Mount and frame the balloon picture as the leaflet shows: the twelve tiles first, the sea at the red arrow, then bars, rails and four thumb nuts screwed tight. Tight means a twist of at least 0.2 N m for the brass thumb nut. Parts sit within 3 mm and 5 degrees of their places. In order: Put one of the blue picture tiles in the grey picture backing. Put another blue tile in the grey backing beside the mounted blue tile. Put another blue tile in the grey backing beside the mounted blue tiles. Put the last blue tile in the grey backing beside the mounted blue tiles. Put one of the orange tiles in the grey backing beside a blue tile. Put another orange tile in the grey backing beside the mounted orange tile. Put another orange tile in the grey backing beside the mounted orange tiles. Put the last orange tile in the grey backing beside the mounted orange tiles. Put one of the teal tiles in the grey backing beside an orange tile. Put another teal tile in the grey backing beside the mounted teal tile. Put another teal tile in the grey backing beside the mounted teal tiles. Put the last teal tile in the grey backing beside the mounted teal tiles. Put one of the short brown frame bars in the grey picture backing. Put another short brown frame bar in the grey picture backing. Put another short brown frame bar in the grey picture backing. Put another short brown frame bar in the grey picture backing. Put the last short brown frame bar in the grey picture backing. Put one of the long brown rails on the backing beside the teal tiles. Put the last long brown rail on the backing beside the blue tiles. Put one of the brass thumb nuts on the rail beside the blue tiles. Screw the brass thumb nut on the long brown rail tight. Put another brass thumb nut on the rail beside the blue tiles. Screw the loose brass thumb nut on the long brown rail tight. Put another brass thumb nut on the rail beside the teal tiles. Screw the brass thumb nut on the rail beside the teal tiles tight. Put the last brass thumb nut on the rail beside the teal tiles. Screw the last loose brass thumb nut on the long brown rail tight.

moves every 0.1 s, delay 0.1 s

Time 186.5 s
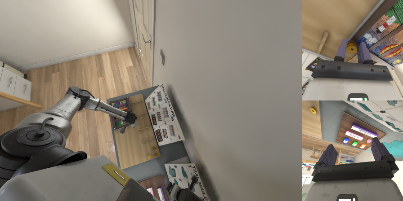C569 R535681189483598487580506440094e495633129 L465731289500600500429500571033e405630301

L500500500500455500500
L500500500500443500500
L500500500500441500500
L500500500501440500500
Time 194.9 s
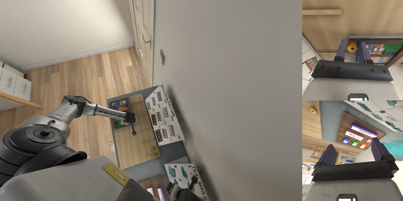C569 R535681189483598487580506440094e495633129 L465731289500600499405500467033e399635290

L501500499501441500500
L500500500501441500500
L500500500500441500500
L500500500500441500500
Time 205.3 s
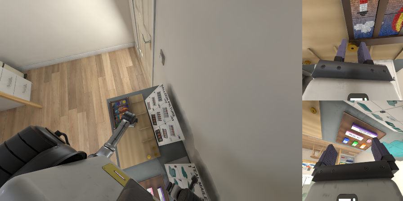C569 R535681189483598487580506440094e495633129 L465731289500600500500500600033e432656220

hold
hold
L500500500500502500500
L500500500500519500500e483500509
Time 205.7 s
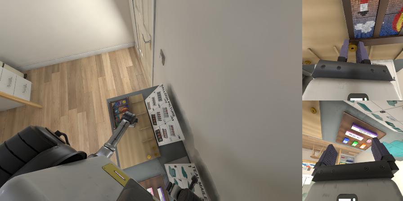C569 R535681188483598487580506440094e495633129 L465731289500600500500500600023e432656220

L500500501500542500500
L500500501500556500500
L500500500500559500500e458497533
L500500500500559500500
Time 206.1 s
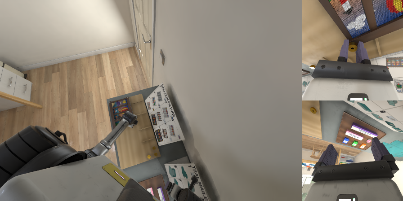C569 R535681188483598487580506440094e495633129 L465731289500600500555500583023e417655230

L500500500500560500500
L500500500500560500500
L500500500500560500500
L500500500500559500500
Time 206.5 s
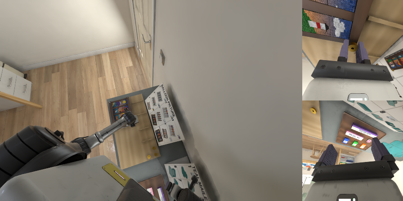C569 R535681189483598487580506440094e495633129 L465731289500600500599500514023e404652245

L500500500500559500500
L500500500500560500500
L500500500500560500500
L500500500500560500500
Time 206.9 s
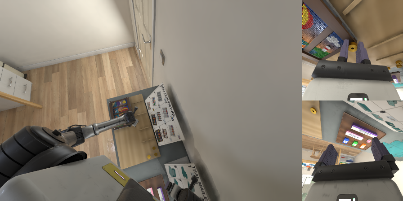C569 R535681189483598487580506440094e495633129 L465731289500600500576500435023e398647261

L499500500500559500500
L499501500500559500500
L499501500500559500500
L499501500500559500500
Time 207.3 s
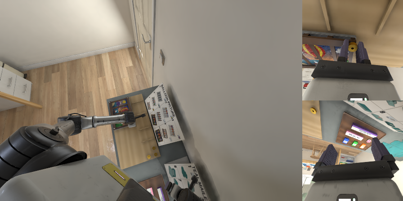C569 R535681189483598487580506440094e495633129 L465731289500600500501500400023e396642275

L499501501500559500500
L499501501500559500500
L499501501500560500500
L499501501500560500500
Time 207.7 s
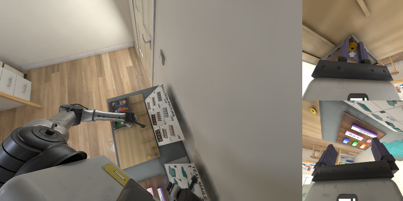C569 R535681188483598487580506440094e495633129 L465731289500600500427500432023e398637286

L499501501500560500500
L500501501500559500500
L500501501500559500500
L500501501500560500500
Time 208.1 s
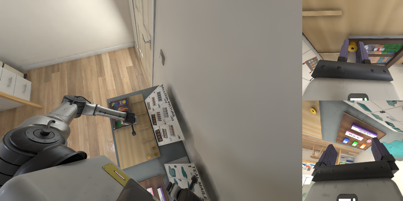C569 R535681189483598487580506440094e495633129 L465731289500600499401500510023e402633296

L500501501500558500500
L500501501500540500500
L500501501500518500500
hold
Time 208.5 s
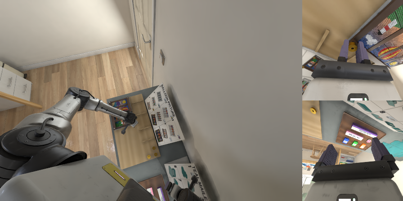C569 R535681188483598487580506440094e495633129 L465731289500600499428500570023e406630302

hold
L500500500500500500500
hold
hold
hold
L499500500500500500500
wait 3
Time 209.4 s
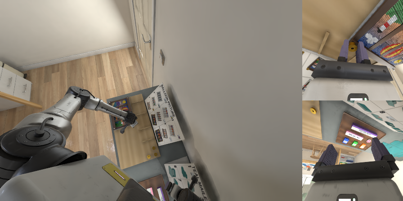C569 R535681188483598487580506440094e495633129 L465731289500600500430500571023e406629302

hold
L499500500500499500515
L499500500500499500510
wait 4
L503500500500489500500
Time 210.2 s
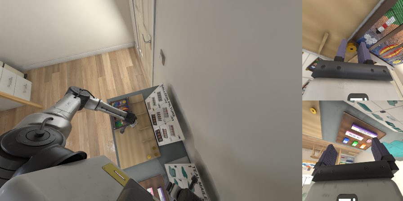C569 R535681189483598487580506440094e495633129 L464731289500600500430500571033e406629302

L502500501500466500500
L501501501500447500500
L500500500501439500500
L501500500501439500500
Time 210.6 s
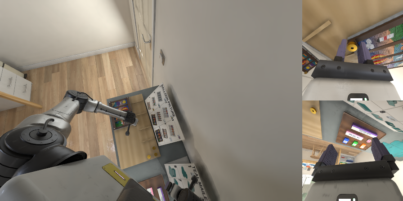C569 R535681189483598487580506440094e495633129 L465731289500600500401500515033e402633296

L501500499500439500500
L500500500500439500500
L500500500500438500500
L500500500500439500500
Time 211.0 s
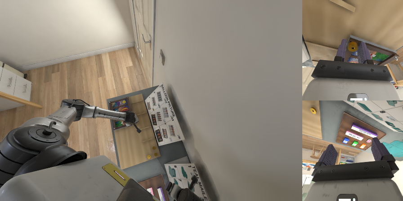C569 R535681188483598487580506440094e495633129 L465731289500600499425500434033e398638286

L500500500501439500500
L500500500500439500500
L500500500500439500500
L500500500500439500500
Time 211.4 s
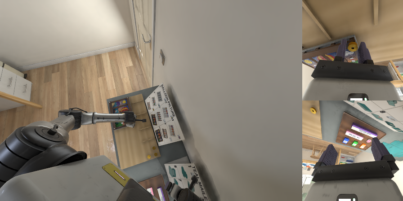C569 R535681189483598487580506440094e495633129 L465731289500600499502499400033e396643274

L500500499500439501500
L500500499500439501500
L500500500501439500500
L500500500501439500500
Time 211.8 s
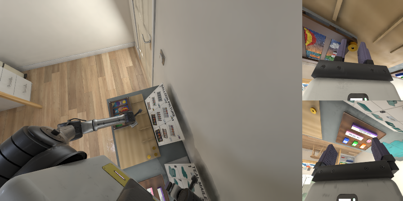C569 R535681189483598487580506440094e495633129 L465731289500600500578500437033e398648259

L500500500500439500500
L501500500500450500500
L500501500500472500500
hold
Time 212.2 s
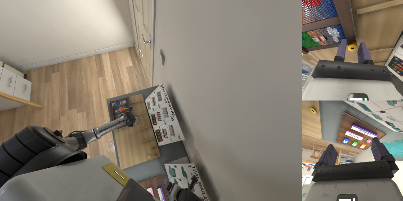C569 R535681188483598487580506440094e495633129 L465731289500600499600500500033e404652246

hold
hold
hold
hold
L501499500
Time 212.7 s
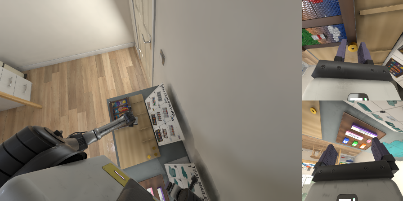C569 R535681189483598487580506440094e495633129 L465731289500600500600500500033e404652246

hold
hold
hold
L500500500500500500467
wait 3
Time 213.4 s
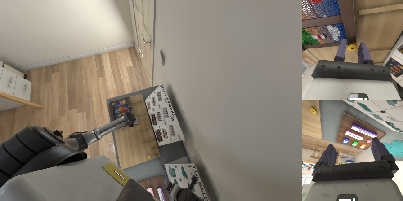C569 R535681189483598487580506440094e495633129 L465731289500600500600500500028e404652246

hold
hold
L501500500500510500500
L501500500500532500500
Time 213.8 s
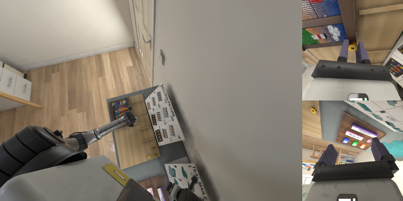C569 R535681188483598487580506440094e495633129 L465731289500600500600500496023e403652246

L501500500500550500500
L501500500500557500500
L501500500500557500500
L501500500500557500500
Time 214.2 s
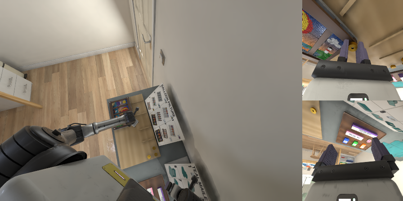C569 R535681189483598487580506440094e495633129 L465731289500600500570500429023e398648261

L500500500500558500500
L500500500500558500500
L500501500500557500500
L500501500500557500500
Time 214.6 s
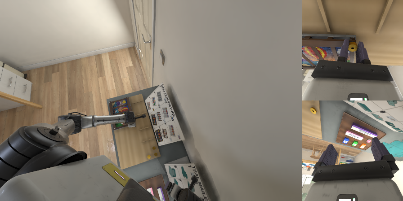C569 R535681189483598487580506440094e495633129 L465731289500600500495500400023e396643274

L500501500500557500500
L500501501500558500500
L500501501500558500500
L500501501500558500500
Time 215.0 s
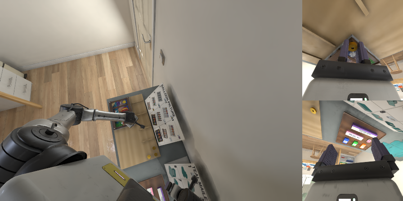C569 R535681188483598487580506440094e495633129 L465731289500600500424500435023e398638286

L500501501500557500500
L501501501500557500500
L501501501500555500500
L501501501500551500500
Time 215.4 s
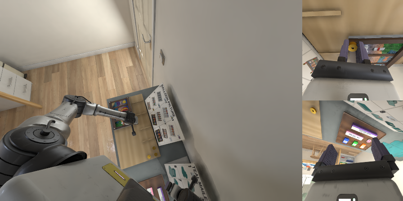C569 R535681188483598487580506440094e495633129 L465731289500600500400500510023e402633295

L501501501500547500500
L501501501500545500500
L501501501500537500500
L500500500500521500500
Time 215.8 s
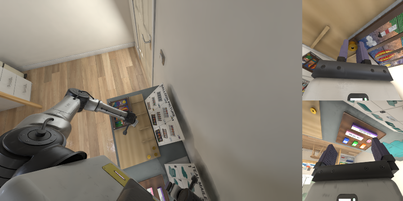C569 R535681189483598487580506440094e495633129 L465731289500600500424500565025e405630301

hold
hold
L500500500500501500514
L500500500500501500513
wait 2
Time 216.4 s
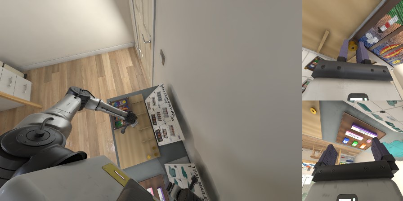C569 R535681189483598487580506440094e495633129 L465731289500600500428500569024e406630302

hold
hold
L500499499
L501489498500498500500
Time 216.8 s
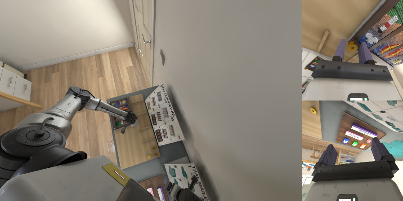C569 R535681189483598487580506440094e495633129 L465731289500600500428500570037e406630302

L502477495500494500500
L508476484500477500500
L515484470500458500500
L521493459500446500500
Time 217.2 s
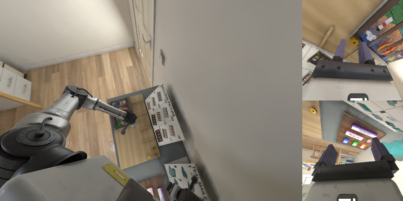C569 R535681189483598487580506440094e495633129 L467723285500600500415500553037e403631299

L522497458500443500500
L521500459500442500500
L521500459500442500500
L521500459500442500500
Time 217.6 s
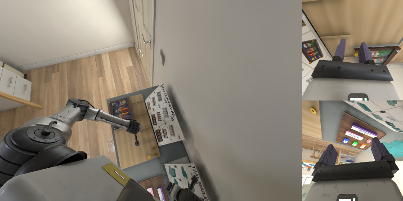C569 R535681189483598487580506440094e495633129 L476722268500600500403500475037e404643282

L521500459500443500500
L521500459500443500500
L521500459500443500500
L521500459500442500500
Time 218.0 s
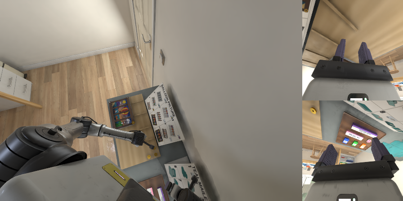C569 R535681189483598487580506440094e495633129 L485722251500600499452500412037e408652258

L521500459500442500500
L521501459500443500500
L520502460501444501500
L518508464501449501500
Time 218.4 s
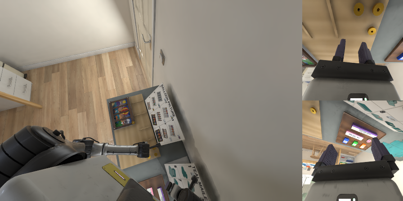C569 R535681188483598487580506440094e495633129 L494722235500600499532499405037e416655230

L516514469500458500500
L509520482500474499500
L503520493
L500514501501498500500
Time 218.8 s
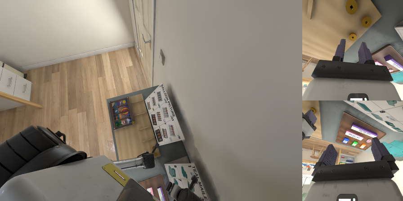C569 R535681188483598487580506440094e495633129 L499729224500600499574500433037e423654216

L501505501
hold
hold
hold
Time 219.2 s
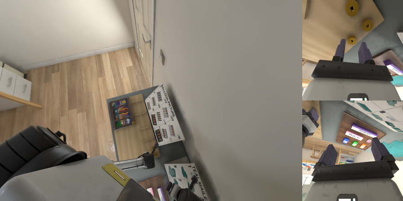C569 R535681189483598487580506440094e495633129 L499731224500600500574500433037e424654216

hold
L500506500
L499512500
L499516501
L500516501
